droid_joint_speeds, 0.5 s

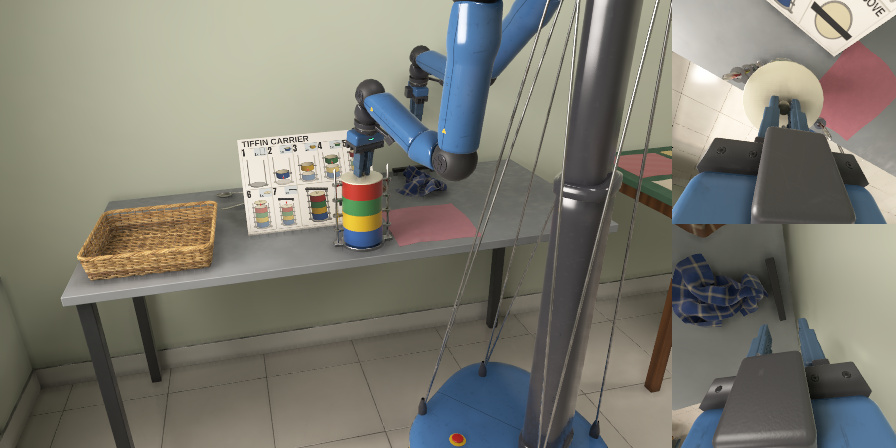R joints 25 37 63 -3 -89 -76, 628 -480 235, 15 -13 -98, 76 -62 20, 40. L joints -17 -1 116 0 -103 -1, 443 106 224, 19 -6 -98, -30 -95 0, 17. Torso joints 841. Base. Camera -415 1242 715, 59 -69 -42, -77 -63 -4

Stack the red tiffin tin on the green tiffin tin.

[0.00, 0.00, 0.00, 0.00, 0.00, 0.00, 0.57, 0.00, 0.00, -0.01, 0.00, 0.01, 0.00, 0.58, 0.000, 0.000, 0.000, 0.000]
